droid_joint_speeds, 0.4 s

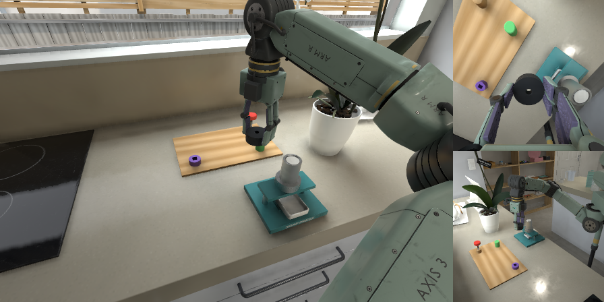R joints 42 115 -71 91 -64 106 78, 703 76 166, 1 0 -100, -37 -93 -1, 52. Torso joints 611. Base. Head 16 37. Camera 239 24 454, 77 22 -61, 27 -96 0

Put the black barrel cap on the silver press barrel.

[0.63, 0.07, 0.40, 0.58, 0.33, 0.04, 0.62, 0.65, 0.002, 0.000, 0.000, 0.000, 0.00, 0.00]
